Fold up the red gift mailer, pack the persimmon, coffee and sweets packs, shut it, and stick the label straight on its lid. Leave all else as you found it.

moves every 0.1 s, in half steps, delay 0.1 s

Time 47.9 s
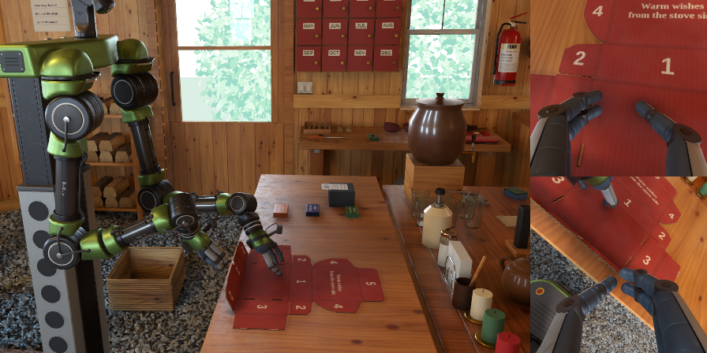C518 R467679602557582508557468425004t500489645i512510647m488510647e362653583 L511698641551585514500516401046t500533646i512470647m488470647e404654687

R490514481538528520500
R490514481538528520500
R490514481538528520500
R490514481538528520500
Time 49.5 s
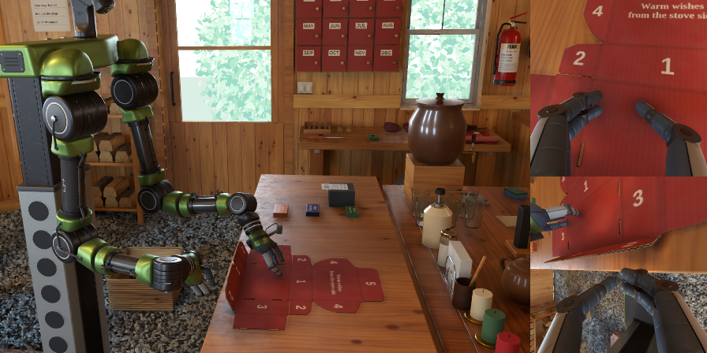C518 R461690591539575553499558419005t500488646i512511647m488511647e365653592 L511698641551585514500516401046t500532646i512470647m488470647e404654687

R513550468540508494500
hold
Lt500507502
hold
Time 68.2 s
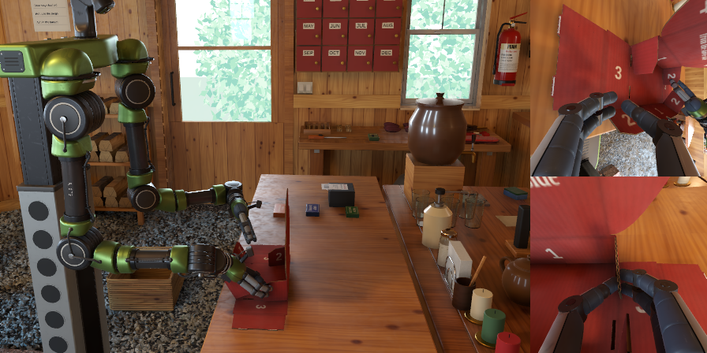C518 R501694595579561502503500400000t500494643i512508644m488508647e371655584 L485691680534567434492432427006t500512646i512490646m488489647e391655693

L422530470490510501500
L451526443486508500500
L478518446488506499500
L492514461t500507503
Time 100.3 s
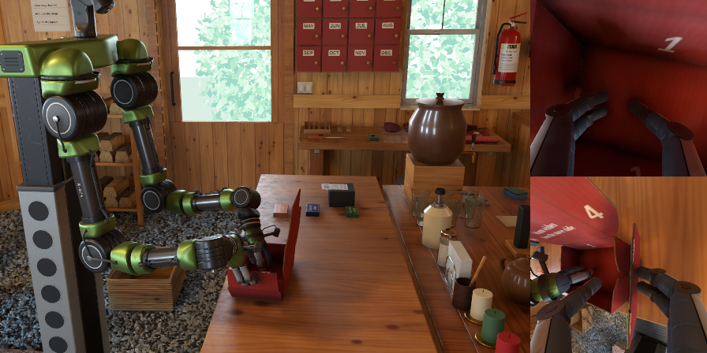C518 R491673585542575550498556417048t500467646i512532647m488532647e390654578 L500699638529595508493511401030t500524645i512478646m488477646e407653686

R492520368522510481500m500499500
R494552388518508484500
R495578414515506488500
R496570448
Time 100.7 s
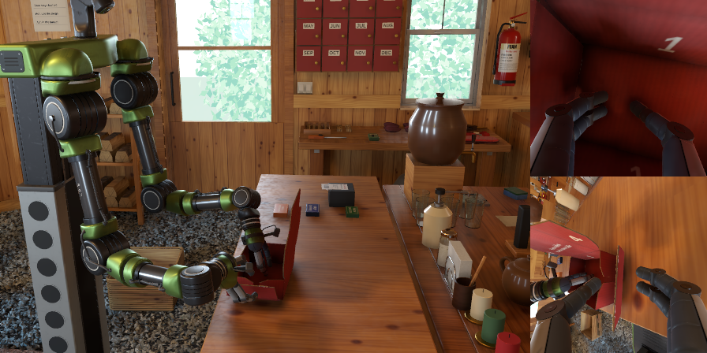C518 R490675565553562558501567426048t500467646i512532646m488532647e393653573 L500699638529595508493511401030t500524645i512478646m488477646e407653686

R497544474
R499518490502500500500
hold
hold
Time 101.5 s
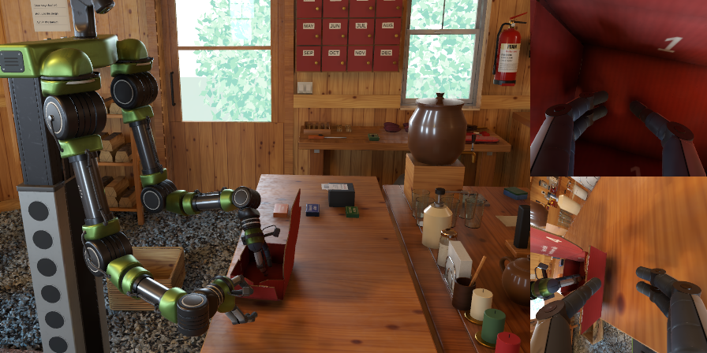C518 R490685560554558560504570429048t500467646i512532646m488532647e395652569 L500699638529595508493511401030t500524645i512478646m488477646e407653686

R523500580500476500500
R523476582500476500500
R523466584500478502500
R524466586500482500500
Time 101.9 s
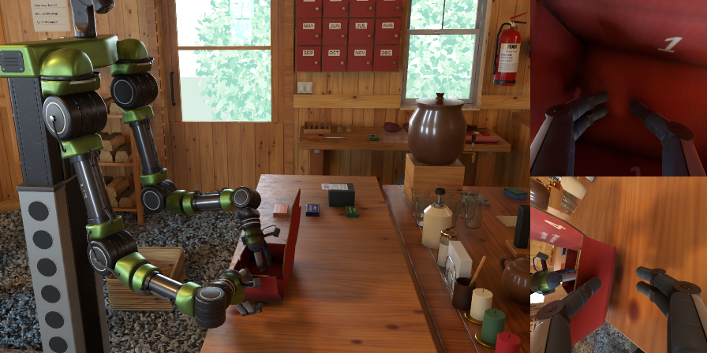C518 R493685573546559566513570429048t500467646i512532646m488532647e398652571 L500699638529595508493511401030t500524645i512478646m488477646e407653686

R524476590500486500500t500499500i500501500m500501500
R522492588502490498500
R521506582502494498500t500498500
R518518576500498496500
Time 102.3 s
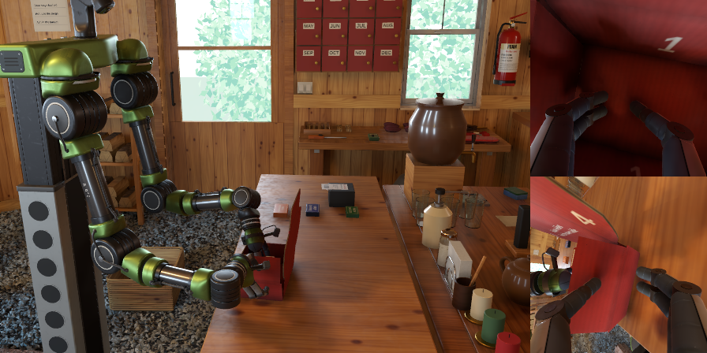C518 R497681588541559570518570431049t500467646i512532646m488532647e400652573 L500699638529595508493511401030t500524645i512478646m488477646e407653686

R518526568497500494500t500501500m500499500
R512530551487506489500t500506499i500497499m500496499
R505528532474512487500t500511498i500492499m500492499
R502526518464518484500t500518495i500486497m500486497 Lt500523503
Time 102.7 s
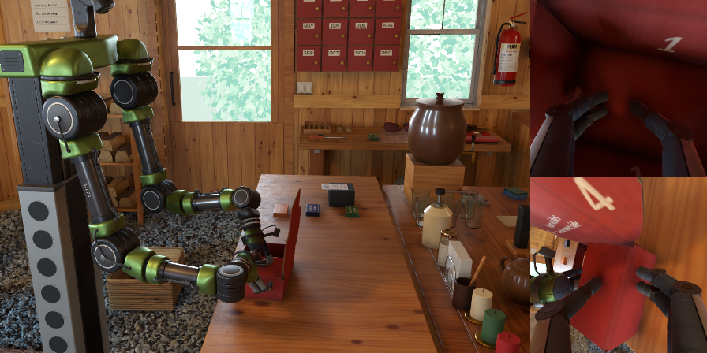C518 R499684599544559567520567428045t500468645i512531646m488531646e399653576 L500699638529595508493511401030t500524645i512478646m488477646e407653686

R501524510460522482500t500520494i500485497m500485496
R503524508458524484500t500512497i500491498m500491498
R503526508460524486500t500502500i500497500m500497500
R503526506462526488500t500495502i500502501m500502502
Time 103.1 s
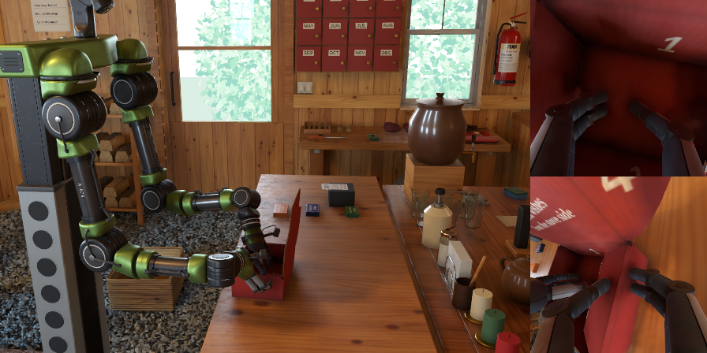C518 R500687600557568547516547413025t500481642i512523645m488523644e389654581 L500699638529595508493511401030t500524645i512478646m488477646e407653686

R504526504462526488500t500493503i500504502m500504502
R504524500465528490500t500495502i500504501
R506520497465528490500t500504500i500498500m500497500
R505516493467528492500i500495499m500495499
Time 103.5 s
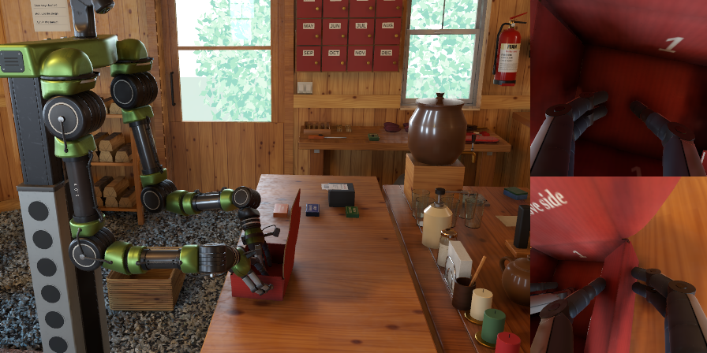C518 R501691600566571524505527404035t500474644i512526646m488526646e380655583 L500699639529595508493511401031t500525645i512478646m488477646e407653686

R503516494469526491500t500507499i500494499m500494499 Lt500521504
R503514492473524493500t500506499i500494499m500495499
R503514492479520492500t500507498i500495499m500495499
R503510492485514496500t500508498i500495499m500495499
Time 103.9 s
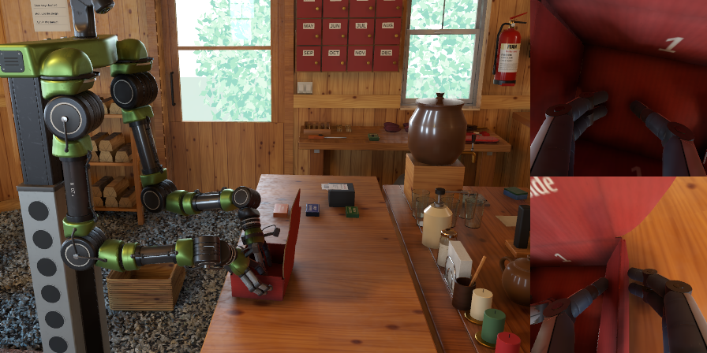C518 R501693600571570502492511401024t500479644i512520645m488520645e374655584 L500699639529595508493511401031t500525646i512478646m488477646e407653686

Rt500508498i500495499m500495499
Rt500508498i500495499m500495499
Rt500509497i500496499m500495499 Lt500521503
Rt500510497i500495499m500495499
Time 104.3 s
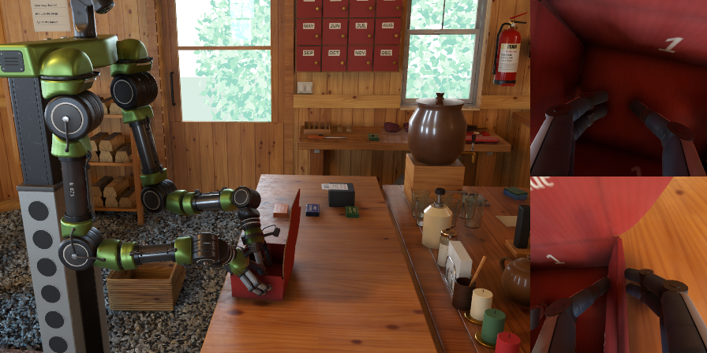C518 R501694599572569495488506401017t500481643i512516644m488516644e373655584 L500699639529595508493510401030t500525646i512478646m488477646e407653686

R502502498t500511497m500495499 L502502498500500500500
Rt500512497i500495499m500494499 Lt500520503
Rt500512496i500494498m500493498 L502502496t500519503
Rt500512496i500491497m500490497
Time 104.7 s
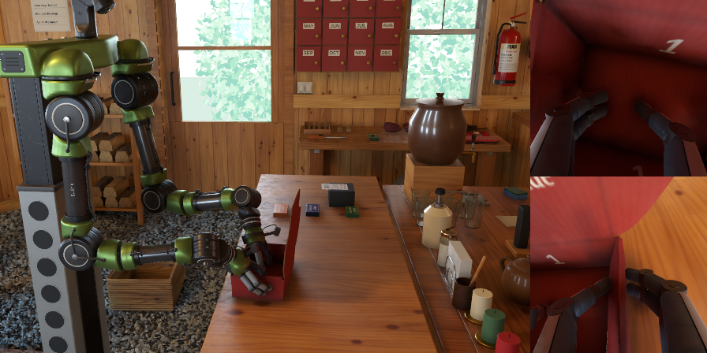C518 R501694599572569495487506401015t500484643i512516645m488516645e372655583 L501699638529596507493509401038t500533648i512478646m488477646e407653686

R498502498t500513495i500489497m500488496 Lt500508501
Rt500514495 L494512499504500502500t500505501
R498502496i500489496m500488496 L488528501510500503500t500502500
Rt500515494i500488496m500487496 L484542504513500505500t500500501
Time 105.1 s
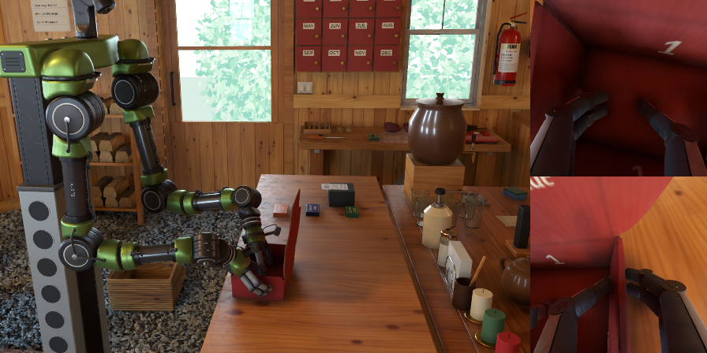C518 R501694599572569495487506401014t500484643i512515645m488516645e372655583 L501698638529596507493509401041t500535648i512478646m488477646e407653686

Rt500513495i500489496m500488496 L483544506t500498500
R500504496498502498500t500516493i500488495m500487495 L483544510511500505500t500497500
R500508496491510491500t500519492i500486495m500485495 Lt500496500
R502514498484516484500t500519491m500485494 Lt500495500
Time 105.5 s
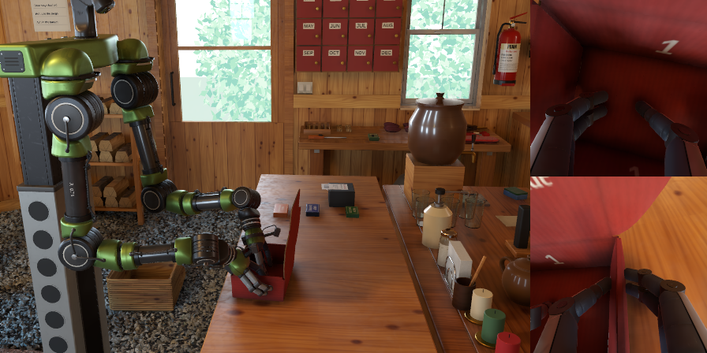C518 R501694598572569494487505401013t500484644i512514645m488514645e372655583 L501699637529595508494510401038t500532646i512478646m488477646e407653686

R502520498484514482500t500520490m500485494 Lt500494500
R500526498490508483500t500521490i500486494 Lt500493500
R500530496494504487500i500486494m500485494 Lt500492500
R500534498497502488500 Lt500491501
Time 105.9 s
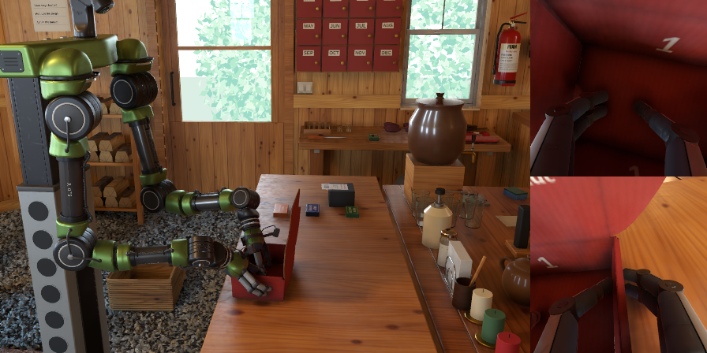C518 R501695598578561484481500402007t500488642i512512644m488512644e369654583 L500699637529595508494510401036t500530645i512478646m488477646e407653686

R498536498499500492500 Lt500491501
R498540498499500492500 Lt500490501
R498542498499498490500 Lt500489500
R498542500 Lt500488499
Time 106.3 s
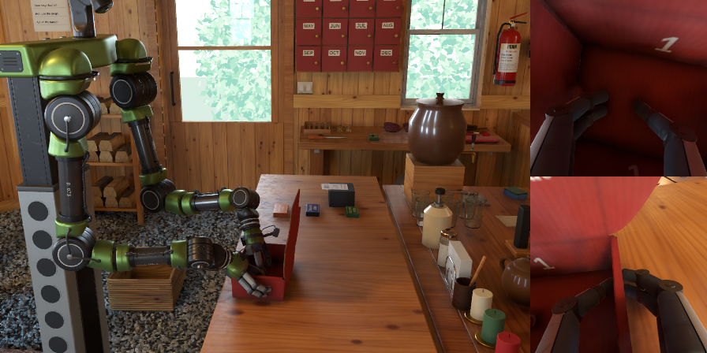C518 R502696598578559482478499402003t500490641i512511644m488511643e369654583 L500699637529595507494509401034t500528646i512478646m488477646e407653686

R498542500 Lt500488499
Lt500489499
hold
hold
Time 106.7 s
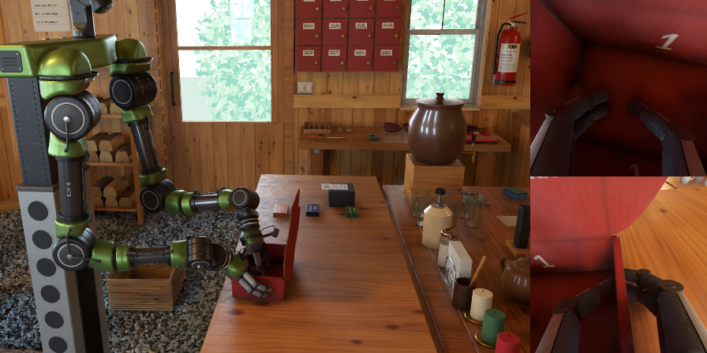C518 R502696598579558482481496402004t500491641i512512644m488511643e369654583 L499699637529595508494510401030t500524646i512478646m488477646e407653686

hold
R496544498505500491500 Lt500492500
R496546498501500492500t500512495i500488496m500488497 L494538515
R496548498499502492500t500511495i500489496m500490497
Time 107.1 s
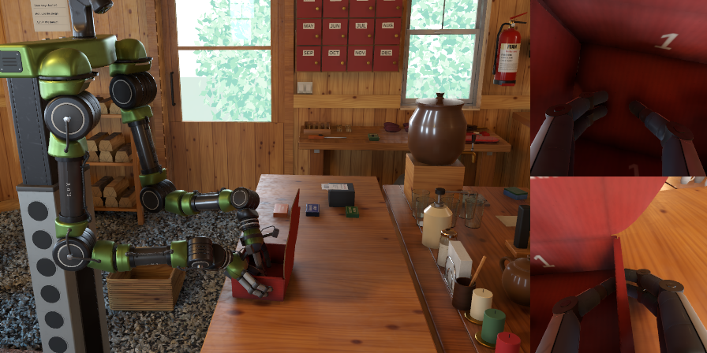C518 R502696598580558482481495402004t500491641i512512644m488511643e369654582 L499699637529595508494510401029t500523645i512478646m488477646e407653686

R496548498499502492500t500510496i500490497
R498548498501502494500t500509496m500491497
R498548500i500491497 Lt500493500
R498548500505500491500t500509496m500492498
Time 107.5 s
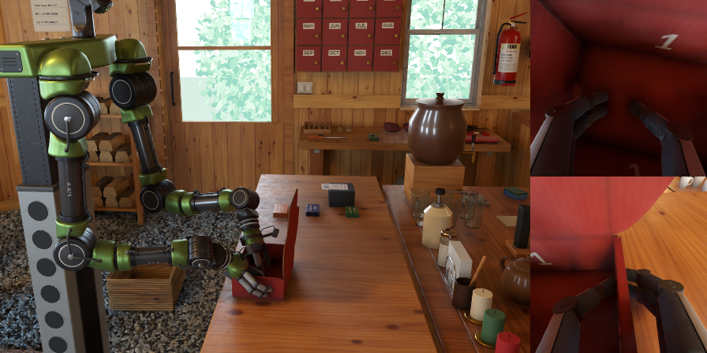C518 R502696598579558479481490402004t500490642i512512644m488511644e370654582 L499699637529595508494510401029t500523646i512478646m488477646e407653686

Rm500493498 Lt500494500
R498544502507500489500
Rt500509497i500492498
Lt500495500
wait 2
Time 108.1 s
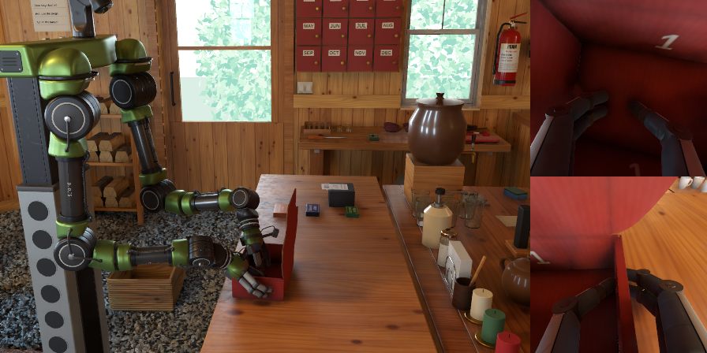C518 R502696598579558478481489402004t500490642i512512645m488511644e370654582 L499699637529595508494511401028t500522645i512478646m488477646e407653686

R502526498517498494500t500504498i500496498m500497499 Lt500496500
R504508496524496499500t500501500i500499500m500499500
R504504496524496497500t500499500i500502500m500501500
R506502495t500498500i500503500m500503500 Lt500497501
Rt500497500i500504500m500503500
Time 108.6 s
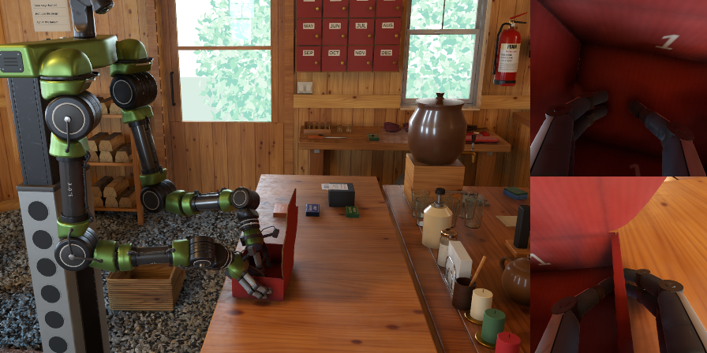C518 R502697598576563483480498402007t500488642i512512645m488512645e370655583 L499699637528596508493511401028t500522645i512478646m488477646e407653686

R504500498501496492500
Lt500499502
R500498500502498498500t500497500i500504500m500504500 L494528515t500500502
R494472501503498512500t500494501i500505501m500506501 L494492515
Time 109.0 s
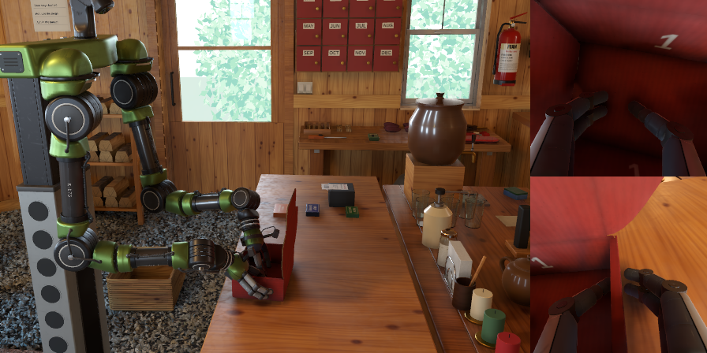C518 R502696597578561485482500402013t500485643i512516645m488514644e370654583 L499699637528596509493511401028t500522644i512478646m488477646e407653686

R486438502507498525500t500493502i500505501m500507501 L495448513t500500502
R480408500508498537500t500494503i500504502m500505502 L499404508508504501500t500500502
R469396495509500543500t500492502i500506501m500507501 L502368504504506500500t500505500i500496500m500497500
R462398480507500542500t500492501i500507501m500507501 L499368512502506500500t500513499i500488500m500488500
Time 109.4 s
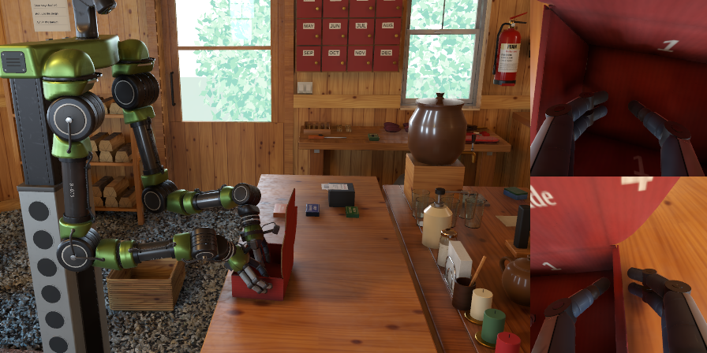C518 R501689598571569488483501401025t500479644i512521646m488521646e371655583 L499694639527596511493514401028t500522646i512478646m488477646e408653686

R460404462506500534500 L497386528500502500500t500521499i500480500m500480500
R459420434502498514500 L495420549500486500500t500521499i500480500m500480500
R458436408499498492500m500502500 L489454568498470498500m500486500
R456450390497496476500 L485480584496458498500
